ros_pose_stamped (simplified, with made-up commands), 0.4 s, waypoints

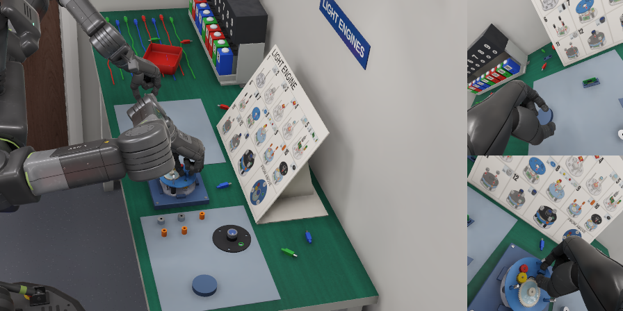R 503 -33 62, 0 0 -100, 100 -6 0, 1, tips 15 34 124, 16 58 125, 6 44 73, -10 40 65, -21 39 59. L 442 247 111, 0 0 -100, -94 -35 0, 11, tips 15 -28 124, 15 -66 125, 6 -43 74, -10 -40 66, -21 -39 59. Base. Camera 163 -1469 1246, 24 76 -60, 97 -25 8
right_pose: {position: {x: 0.5031, y: -0.0326, z: 0.0623}, orientation: {x: 0.727, y: 0.686, z: 0.000, w: 0.002}}
right_gripper: {position: 0.0015}
right_thumb: {thumb_x: 0.0154, thumb_y: 0.0342, thumb_z: 0.1236}
right_index: {index_x: 0.0159, index_y: 0.0579, index_z: 0.1246}
right_middle: {middle_x: 0.0063, middle_y: 0.0436, middle_z: 0.0731}
right_ring: {ring_x: -0.0099, ring_y: 0.0401, ring_z: 0.0653}
right_little: {little_x: -0.0210, little_y: 0.0389, little_z: 0.0587}
left_pose: {position: {x: 0.4425, y: 0.2468, z: 0.1114}, orientation: {x: 0.822, y: -0.569, z: 0.000, w: 0.001}}
left_gripper: {position: 0.0111}
left_thumb: {thumb_x: 0.0153, thumb_y: -0.0284, thumb_z: 0.1239}
left_index: {index_x: 0.0151, index_y: -0.0657, index_z: 0.1253}
left_middle: {middle_x: 0.0063, middle_y: -0.0433, middle_z: 0.0743}
left_ring: {ring_x: -0.0099, ring_y: -0.0400, ring_z: 0.0661}
left_little: {little_x: -0.0215, little_y: -0.0391, little_z: 0.0595}
base: {forward: 0.0000, left: 0.0000, turn_left: 0.000}

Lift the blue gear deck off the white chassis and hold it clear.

right_pose: {position: {x: 0.5031, y: -0.0326, z: 0.0624}, orientation: {x: 0.727, y: 0.686, z: 0.000, w: 0.002}}
right_gripper: {position: 0.0034}
right_thumb: {thumb_x: 0.0153, thumb_y: 0.0345, thumb_z: 0.1245}
right_index: {index_x: 0.0159, index_y: 0.0597, index_z: 0.1254}
right_middle: {middle_x: 0.0063, middle_y: 0.0436, middle_z: 0.0740}
right_ring: {ring_x: -0.0102, ring_y: 0.0401, ring_z: 0.0656}
right_little: {little_x: -0.0213, little_y: 0.0386, little_z: 0.0595}
left_pose: {position: {x: 0.4424, y: 0.2466, z: 0.1116}, orientation: {x: 0.823, y: -0.568, z: 0.000, w: 0.001}}
left_thumb: {thumb_x: 0.0154, thumb_y: -0.0282, thumb_z: 0.1240}
left_index: {index_x: 0.0148, index_y: -0.0652, index_z: 0.1252}
left_middle: {middle_x: 0.0062, middle_y: -0.0433, middle_z: 0.0739}
left_ring: {ring_x: -0.0099, ring_y: -0.0400, ring_z: 0.0659}
left_little: {little_x: -0.0210, little_y: -0.0391, little_z: 0.0593}
base: {forward: 0.0000, left: -0.0001, turn_left: 0.000}
